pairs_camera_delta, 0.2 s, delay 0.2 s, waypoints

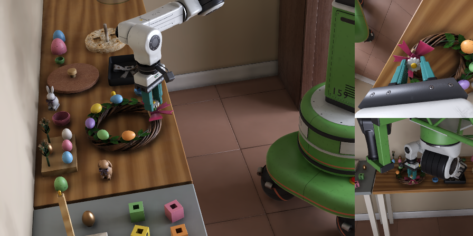R -74 -46 1817, 7 80 60, -58 52 -63, 35. Base. Camera 1117, -7 -80 -60

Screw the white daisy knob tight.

position x=+0 y=+3 z=+3 rotation rx=+3.9 ry=+41.8 rz=+31.1 grip=-6 | base forward=+0 left=+0 turn_left=+0.1
